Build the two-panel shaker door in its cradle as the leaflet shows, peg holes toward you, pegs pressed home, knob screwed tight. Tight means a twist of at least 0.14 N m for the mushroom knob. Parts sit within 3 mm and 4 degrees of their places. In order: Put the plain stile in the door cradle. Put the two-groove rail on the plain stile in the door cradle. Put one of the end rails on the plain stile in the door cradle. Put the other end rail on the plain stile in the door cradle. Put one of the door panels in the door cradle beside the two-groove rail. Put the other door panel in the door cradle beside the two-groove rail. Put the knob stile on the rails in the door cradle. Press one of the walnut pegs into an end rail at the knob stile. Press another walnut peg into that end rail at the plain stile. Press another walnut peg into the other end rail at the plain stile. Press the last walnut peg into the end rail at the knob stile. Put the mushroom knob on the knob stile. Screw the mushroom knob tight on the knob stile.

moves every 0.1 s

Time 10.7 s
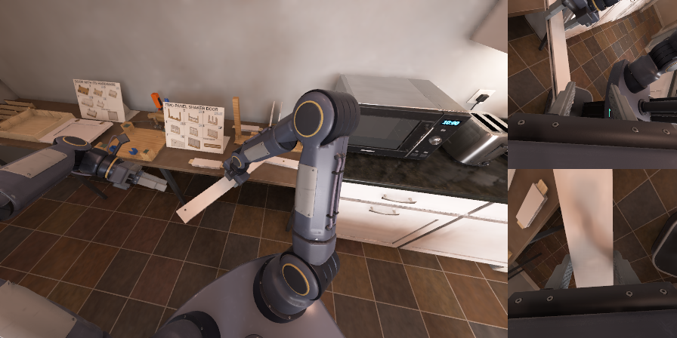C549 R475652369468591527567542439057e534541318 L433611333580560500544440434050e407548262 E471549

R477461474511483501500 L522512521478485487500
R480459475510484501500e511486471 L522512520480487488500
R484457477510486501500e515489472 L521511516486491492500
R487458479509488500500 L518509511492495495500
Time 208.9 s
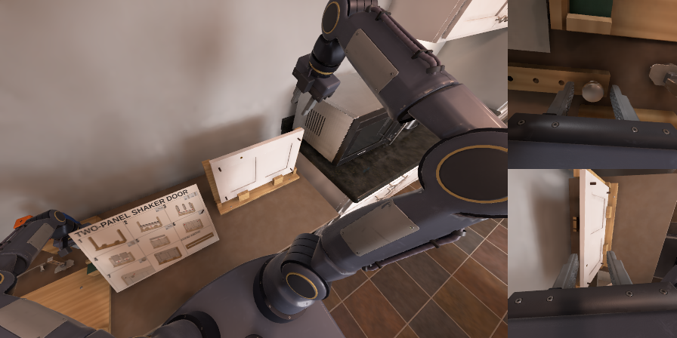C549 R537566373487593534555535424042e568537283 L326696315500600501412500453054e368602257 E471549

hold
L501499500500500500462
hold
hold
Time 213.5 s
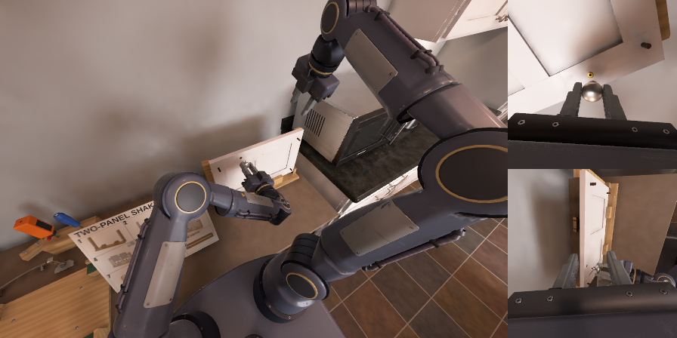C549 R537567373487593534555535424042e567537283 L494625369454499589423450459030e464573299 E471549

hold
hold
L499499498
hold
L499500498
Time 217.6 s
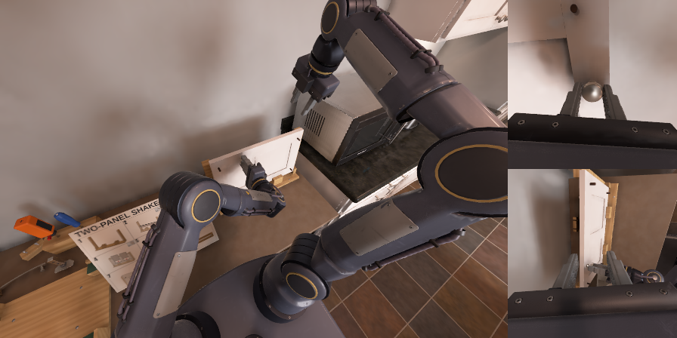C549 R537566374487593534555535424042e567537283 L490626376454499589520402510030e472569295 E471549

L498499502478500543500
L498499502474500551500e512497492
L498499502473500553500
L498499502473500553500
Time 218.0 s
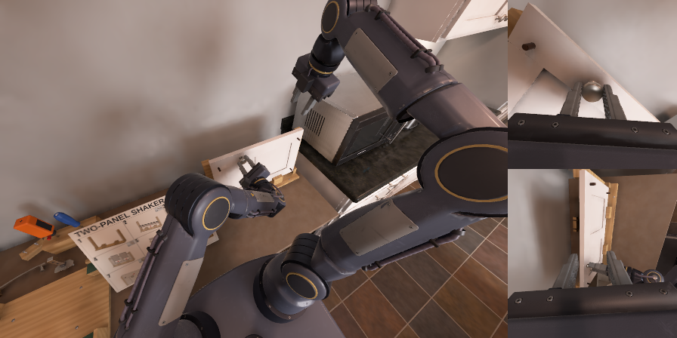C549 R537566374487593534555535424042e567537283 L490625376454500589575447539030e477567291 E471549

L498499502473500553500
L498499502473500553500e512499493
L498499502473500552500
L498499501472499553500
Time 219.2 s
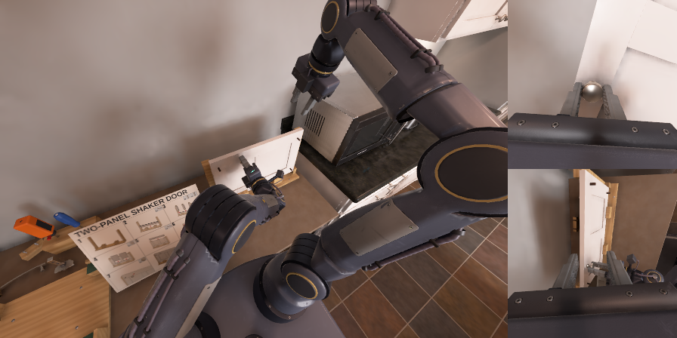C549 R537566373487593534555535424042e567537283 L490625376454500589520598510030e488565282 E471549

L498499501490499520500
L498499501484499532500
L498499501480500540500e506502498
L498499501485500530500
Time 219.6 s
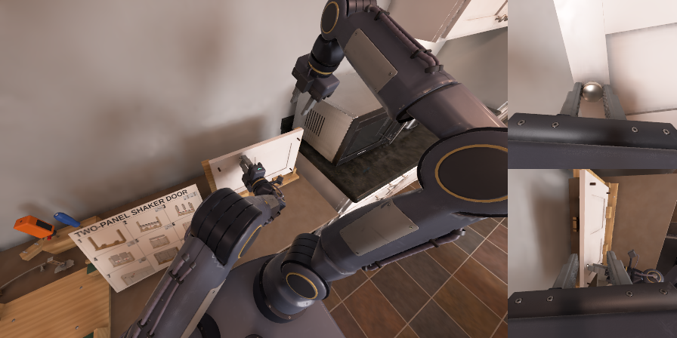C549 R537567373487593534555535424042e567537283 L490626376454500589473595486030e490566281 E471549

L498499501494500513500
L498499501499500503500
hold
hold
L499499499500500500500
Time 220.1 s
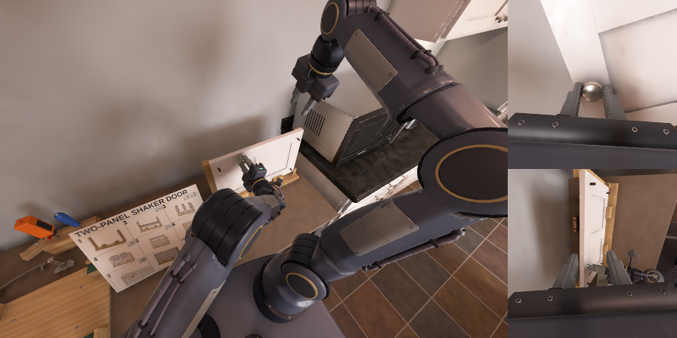C549 R537567373487593534555535424042e567537283 L490626376454500589468593483030e491566280 E471549

hold
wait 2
L498499500501500499515
L498499501503500495500
L498499501512500479500
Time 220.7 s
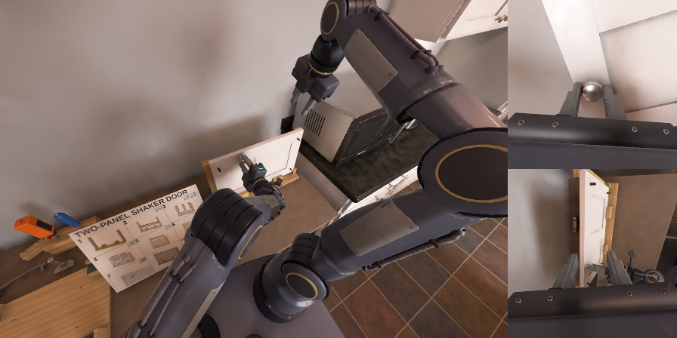C549 R537567373487593534555535424042e567537283 L490626376454500589471594485039e490566280 E471549

L499500500522500461500
L500500498527501451500
L500499498528501449500e489500508
L499498498527501449500
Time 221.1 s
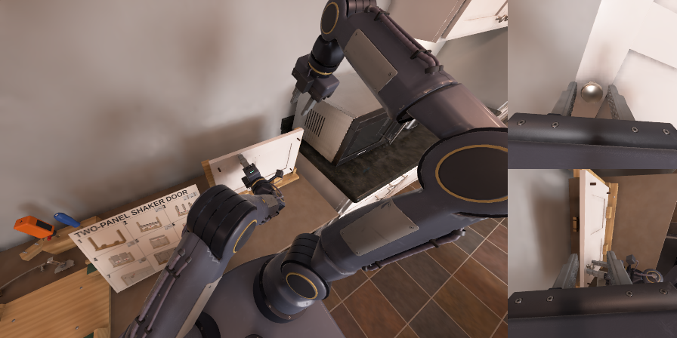C549 R537567373487593534555535424042e567537283 L490626376454499589524596513045e487566283 E471549

L499499499527500449500
L499499499528500448500
L500499499528500448500
L500499498528501449500e488502510
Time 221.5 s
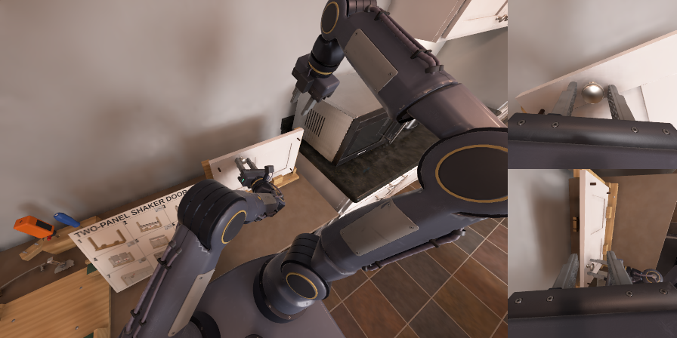C549 R537567373487593534555535424042e567537283 L490626376454499589579546541045e483566286 E471549

L500499498528501448500
L499500499528501448500
L499499499528500448500
L499499498528500449500e487505510
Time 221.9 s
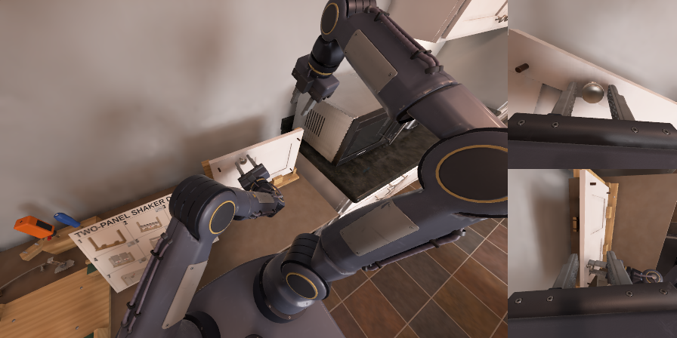C549 R537567373487593534555535424042e567537283 L490626376454499589580456541045e479567289 E471549

L499499498528500448500
L499500499528501448500
L500499499528501448500
L500499499527501449500e485507511
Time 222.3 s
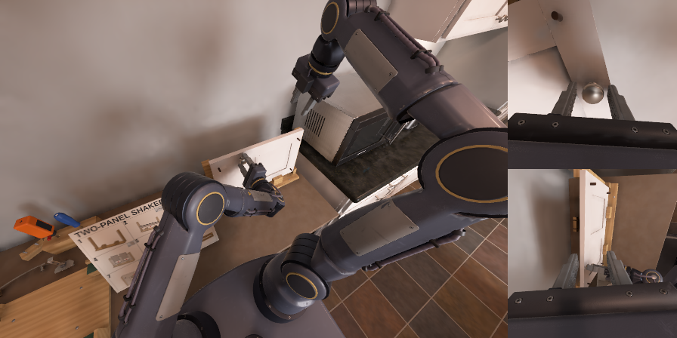C549 R537567373487593534555535424042e567537283 L490626376454499589533407516045e473569293 E471549

L500499498527501449500
L499499499527500449500
L499499498528500449500e485510511
L499499499528500449500
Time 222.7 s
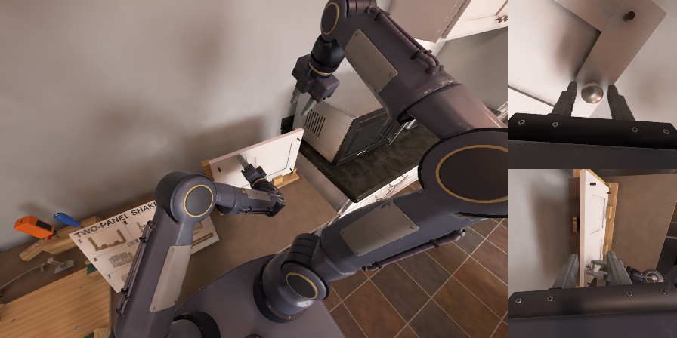C549 R537567373487593534555535424042e567537283 L490626376454499589454415475045e467572298 E471549

L499500499528501449500
L500499499528501449500
L500499498528501448500
L500499498528501448500e489508506
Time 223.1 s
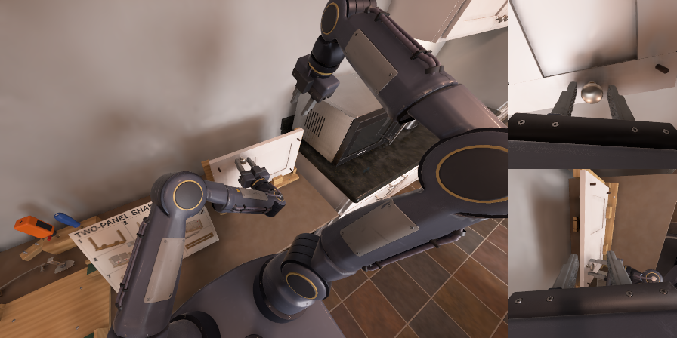C549 R537567373487593534555535424042e567537283 L490626376454499589413482454045e461576302 E471549

L499499498526501451500
L500499499522501459500
L499499499517500468460
L500499499514500474460
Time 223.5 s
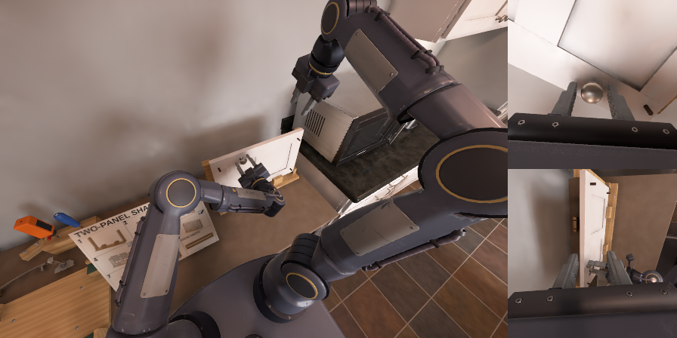C549 R537567373487593534555535424042e567537283 L490626376454500589422547459045e457580304 E471549

L500499498512500478460
L499500498508500487500
L499499499501500500460
L499499499489500521469
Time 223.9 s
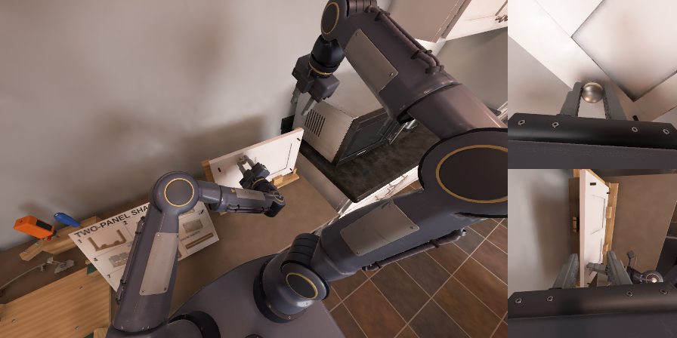C549 R537567373487593534555535424042e567537283 L490626376453499589432564465031e456581305 E471549

L499499499478500540500
L499499499473500550500e515486491
L499499499472500552500
L499499499473500552500
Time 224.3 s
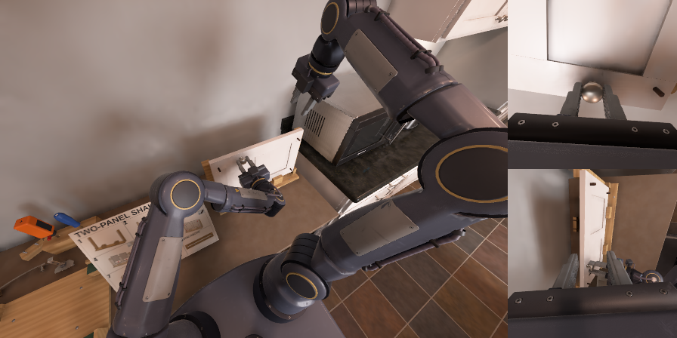C549 R537567373487593534555535424042e567537283 L490626376454500589412508454030e461576301 E471549

L499499499473500551500
L499500499473499551500e516491491
L499500499473499551500
L499499498473499552500
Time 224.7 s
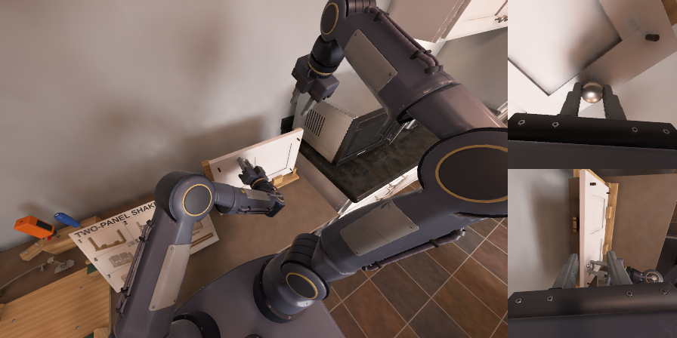C549 R537567373487593534555535424042e567537283 L490626376454499589442425469030e468571297 E471549

L499499499473499551500
L499499499473499551500e513495491
L499499499473499551500
L499499499473499553500
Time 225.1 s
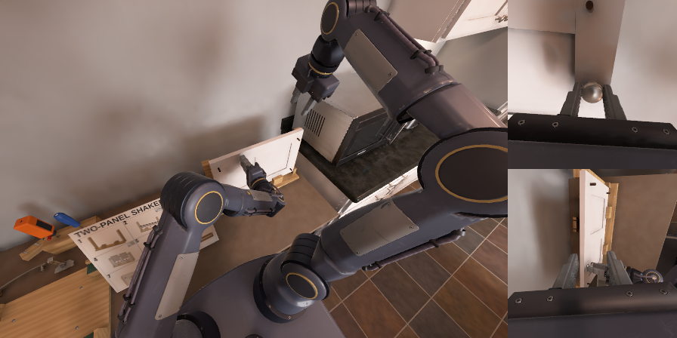C549 R537567373487593534555535424042e567537283 L490626376454499589510401504030e474568293 E471549

L499499499473500551500
L499499499473500552500e512497492
L499499499473500552500
L499499499473500552500
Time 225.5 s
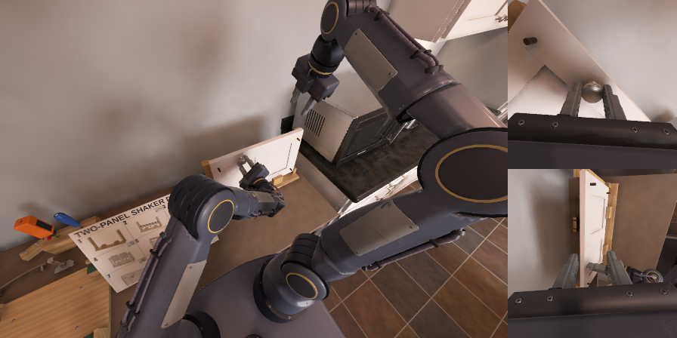C549 R537567373487593534555535424042e567537283 L490626376454500589571440537030e479567289 E471549

L499499499473500552500
L499499499473500552500e511499493
L500499499473500553500
L500499499473500552500
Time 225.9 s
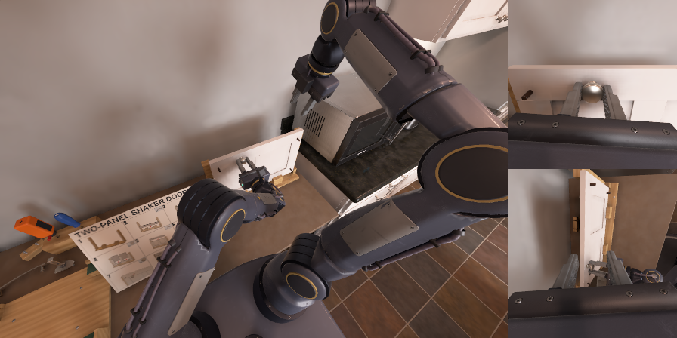C549 R537567373487593534555535424042e567537283 L489626376453499588587519546030e484566286 E471549

L500499499472500552500
L500499499472500552500
L500499499473500551500e508500494
L500499498472500552500
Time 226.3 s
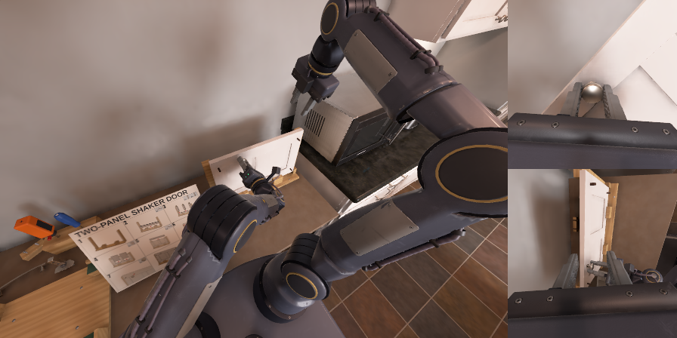C549 R537567373487593534555535424042e567537283 L490626376454499589546585525030e489566282 E471549

L500499499472500552500
L500499499473499551500
L500499498475499548500
L500499498483500532500
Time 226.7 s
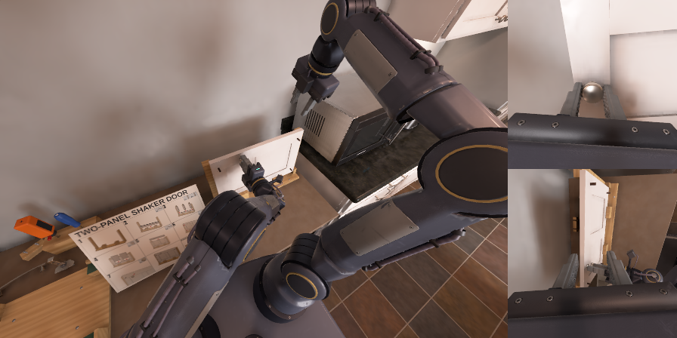C549 R537567373487593534555535424042e567537283 L490626376454499589477597489030e493566279 E471549

hold
L499499499499500502500
hold
L500499499500500500515
L500499499501500499500
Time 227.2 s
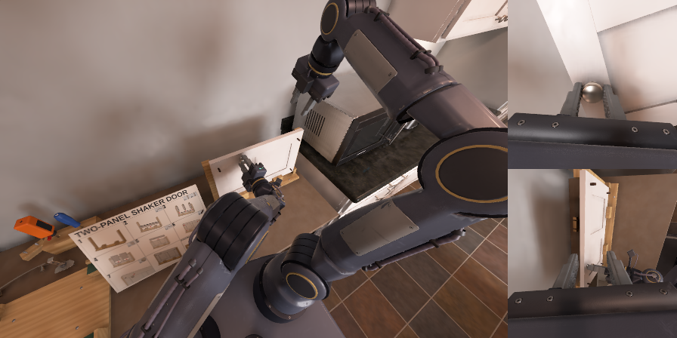C549 R537567373487593534555535424042e567537283 L490626376454500589466592483030e493566279 E471549

L500499499503500495500
L499499498512500479500e494500505
L499499498521501460500
L499500499526501451500
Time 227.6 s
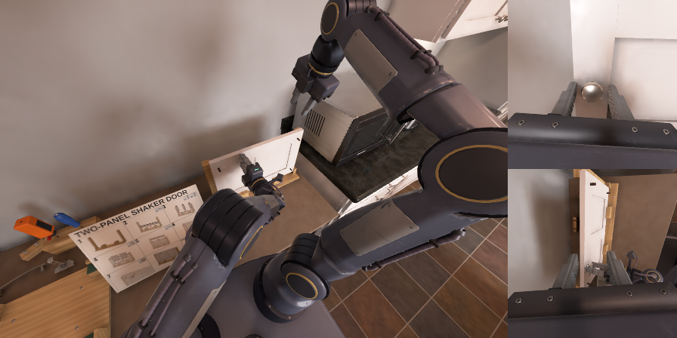C549 R537567373487593534555535424042e567537283 L490626376454500589503600502045e491566280 E471549

L500499499528501449500
L500499498528500448500
L499499498527500449500e489500508
L499499499528500449500
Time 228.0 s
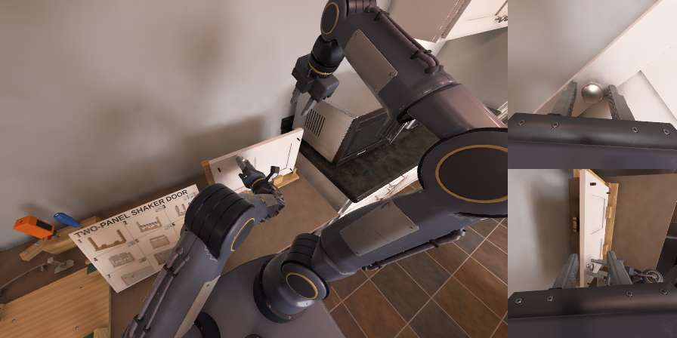C549 R537567373487593534555535424042e567537283 L490626376454500589561573532045e487566283 E471549

L499499499528501448500
L500499499528501449500
L500499498528501448500e488501509
L500500498528500448500
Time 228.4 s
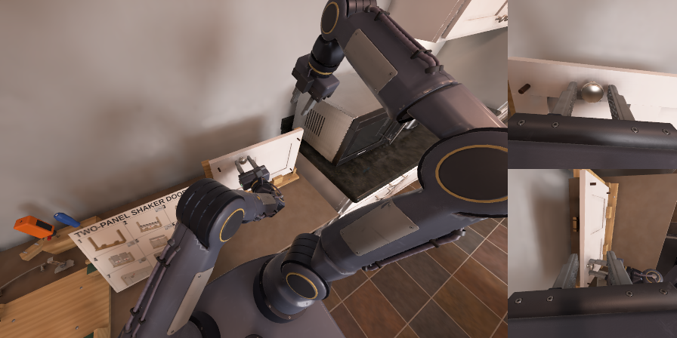C549 R537567373487593534555535424042e567537283 L490626376454499589589497546045e483566286 E471549

L499499499527500449500
L500499499528501449500
L499499499528501448500e486504510
L499500498527501449500
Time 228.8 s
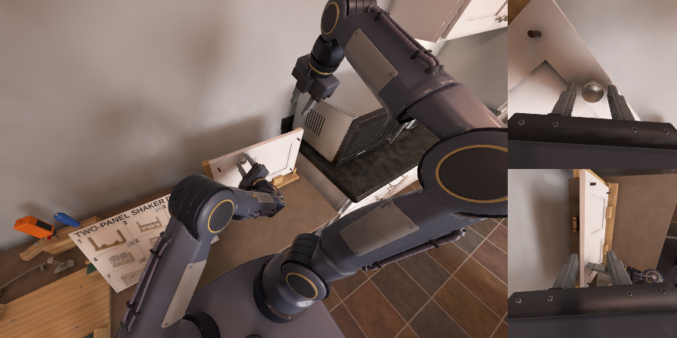C549 R537567373487593534555535424042e567537283 L490626376454499589552419526045e478567290 E471549

L499499499528500448500
L500498498528500448500
L500499498528501448500e485506511
L499499498528501448500
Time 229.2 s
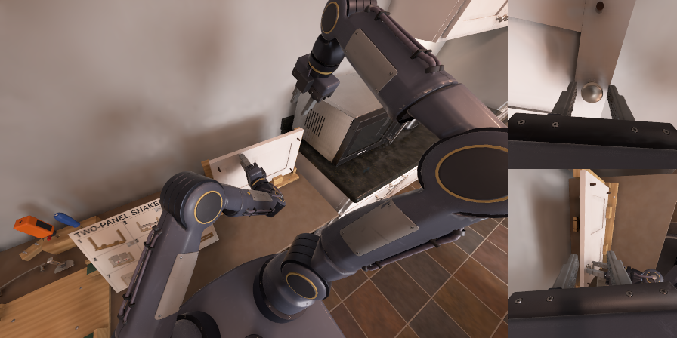C549 R537567373487593534555535424042e567537283 L490626376454499589482402489045e473569294 E471549

L499500499528501448500
L500499499528501447500
L499499499528501448500e484510511
L499499499527500449500
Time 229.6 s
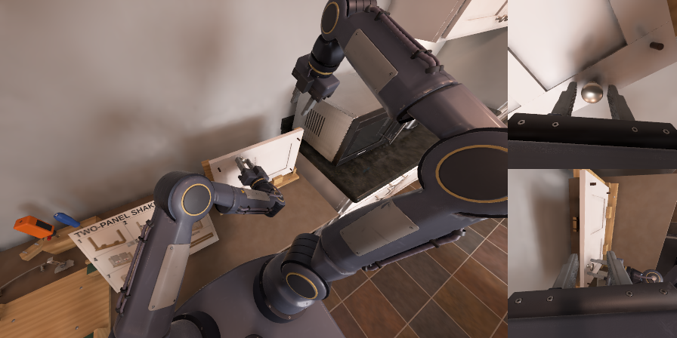C549 R537567373487593534555535424042e567537283 L490626376454499589424450460045e467572298 E471549

L499499499526500451500
L500499498523501458500
L500499498518501467460e488510508
L500499499514500474460
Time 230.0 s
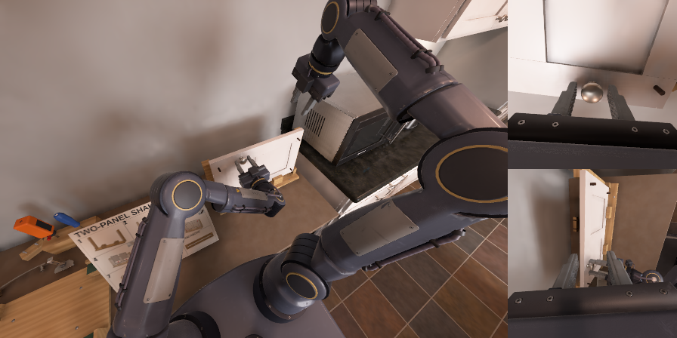C549 R537566373487593534555535424042e567537283 L490626376454499589411505454045e461575301 E471549

L499499499512500478460
L499499498507500488500
L500499498501500500461
L500499499489500521500
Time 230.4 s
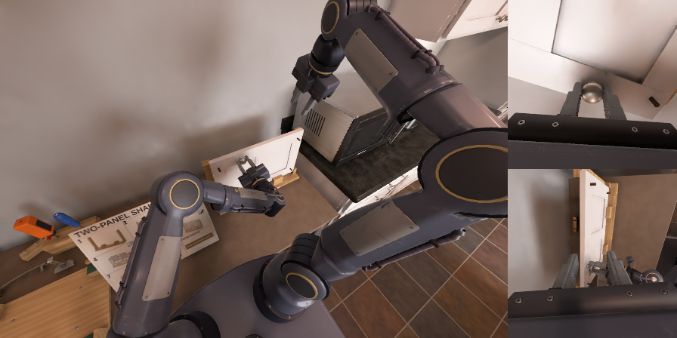C549 R537566373487593534555535424042e567537283 L490626376453499588414523455030e460577302 E471549

L500499499479500540500
L500499498473500550500
L500499498473499551500e515490491
L499499498473499551500
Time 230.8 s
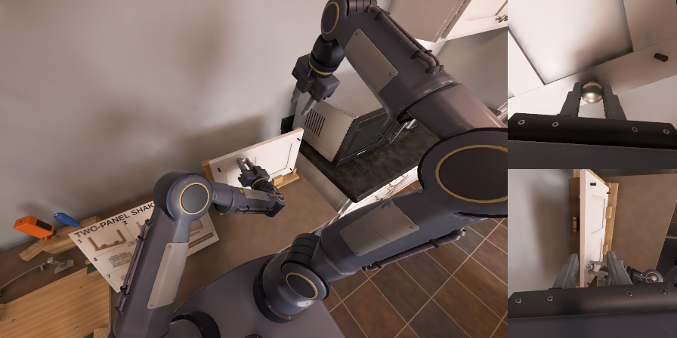C549 R537567373487593534555535424042e567537283 L490626376454499589425447460030e465573299 E471549

L499499499473499551500
L500499498472499552500
L500499498473499551500e514494491
L500499498473500551500
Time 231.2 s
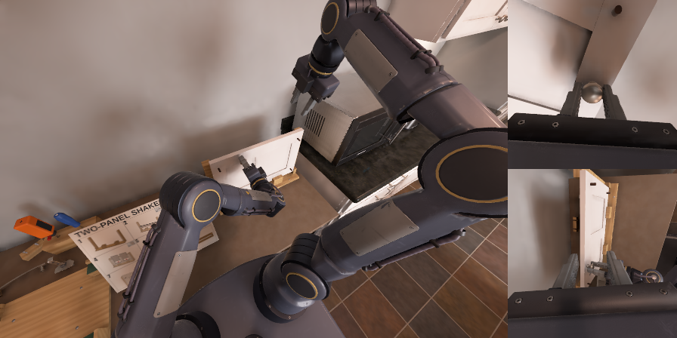C549 R537567373487593534555535424042e567537283 L490626376454499589475404486030e472569295 E471549

L499499499473500552500
L500499498473500551500
L500499498473499551500
L500499499473499551500e512498492
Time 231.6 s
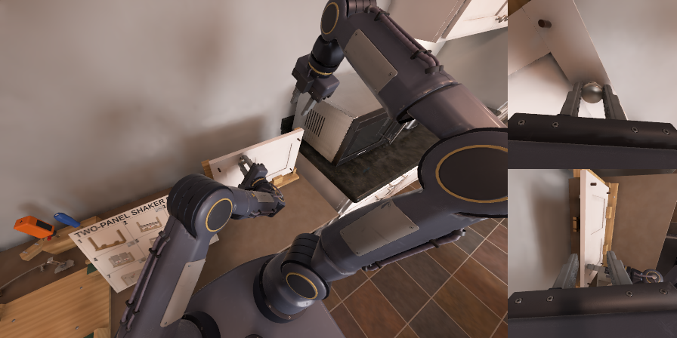C549 R537567373487593534555535424042e567537283 L490626376454499589554420528030e478567290 E471549

L499499499473500551500
L499499499473500551500
L500499498473500551500
L500499498473500553500e511500493
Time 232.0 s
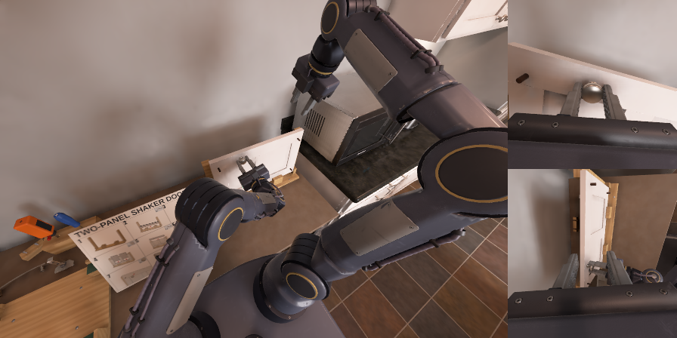C549 R537567373487593534555535424042e567537283 L490626376453500589587481546030e483566286 E471549

L500499498473500551500
L500499499473500551500
L500499499472500552500
L500499499473500551500
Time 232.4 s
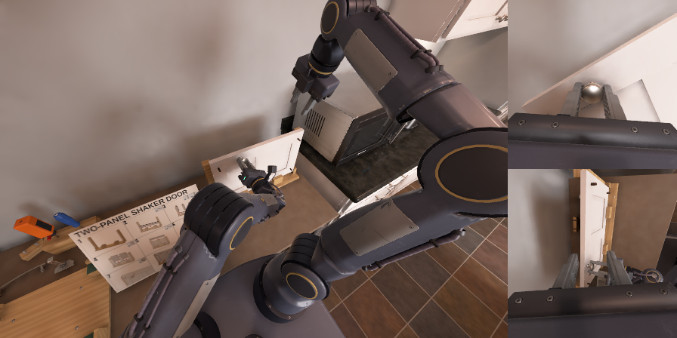C549 R537566373487593534555535424042e567537283 L490626376453499588565567535030e487566283 E471549

L500499498472500552500
L500499498473500551500e507500495
L500499498473500551500
L499499499472500552500
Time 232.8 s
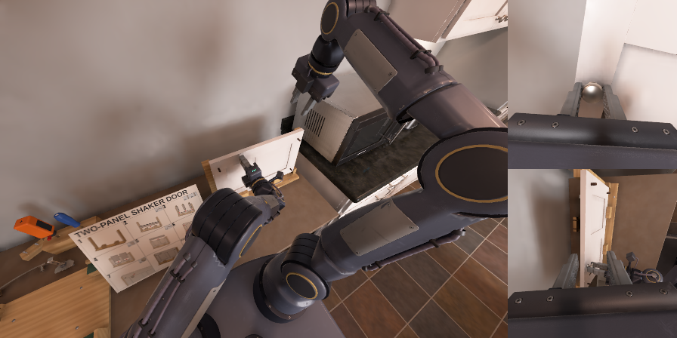C549 R537567373487593534555535424042e567537283 L490626376454499589500600501030e491566281 E471549

L500499498474500548500
L500499498483500531500
L500499498493500512500
L499499499499500502500
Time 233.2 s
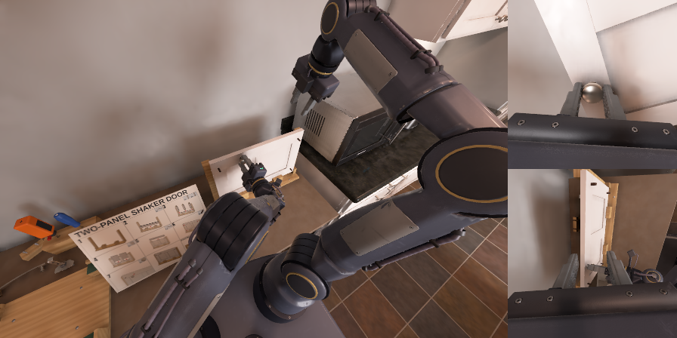C549 R537567373487593534555535424042e567537283 L490626376454500589464592482030e493566279 E471549

hold
hold
L500499498501500499515
L500499498503500495500
L500499499512500478500
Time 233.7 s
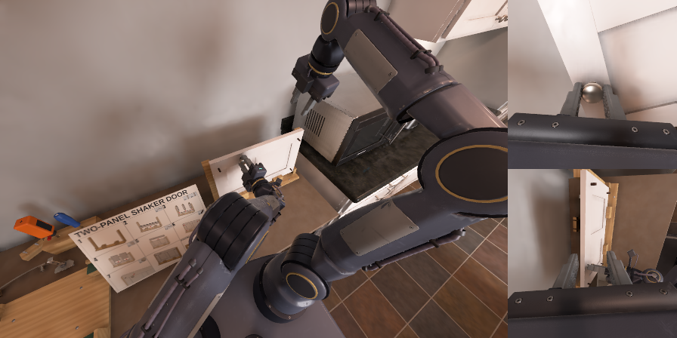C549 R537567373487593534555535424042e567537283 L490626376454499589467593483030e493566279 E471549

L499499499521501460500
L499499499526501450500e490499508
L499499498528501448500
L499499499528500448500
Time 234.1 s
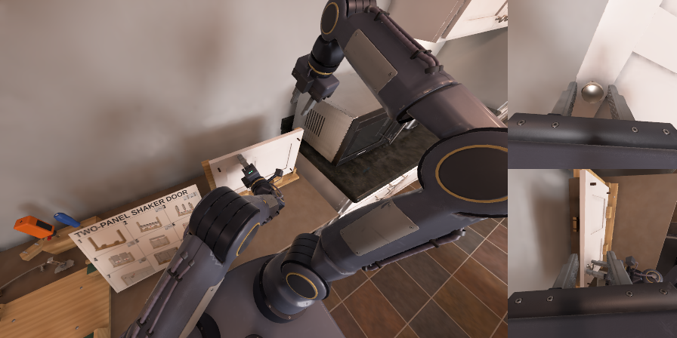C549 R537567373487593534555535424042e567537283 L490626376454499589537591520045e490566281 E471549

L500499498527500449500
L500499498528500448500e489501509
L500499498528501448500
L499499499528501448500
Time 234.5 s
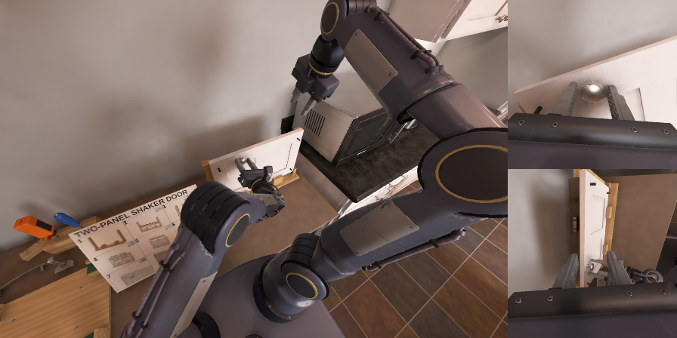C549 R537567373487593534555535424042e567537283 L490626376454500589585530544045e485566284 E471549

L499499499528500448500
L499499499528500449500e489503510
L500499499528500448500
L499499499528501449500
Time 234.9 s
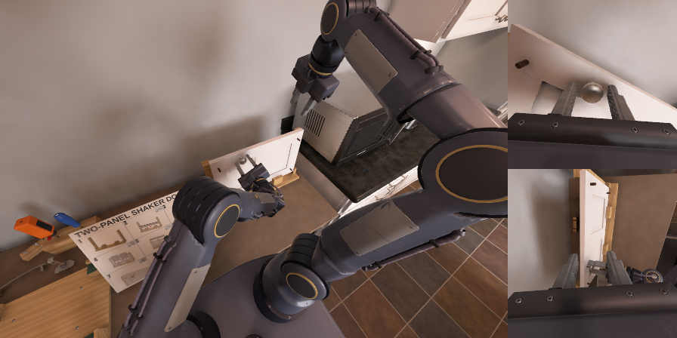C549 R537567373487593534555535424042e567537283 L490626376454499589577450540045e481566288 E471549

L500499498528501448500
L500500498527501449500e487505510
L500499498527500449500
L499500499528500448500
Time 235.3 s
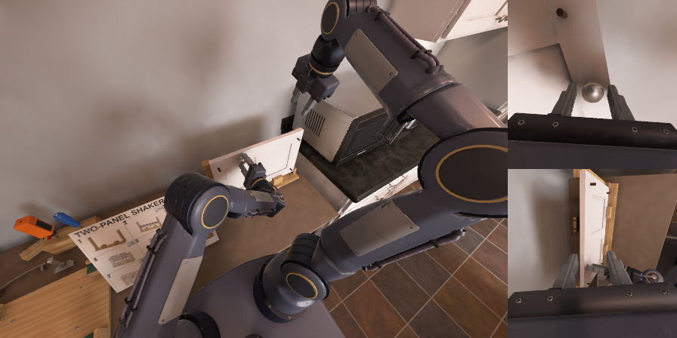C549 R537567373487593534555535424042e567537283 L490626376454499589519402509045e476567291 E471549

L499499499528501449500
L499499499527501449500e484507511
L499499498527501449500
L499499499528500448500
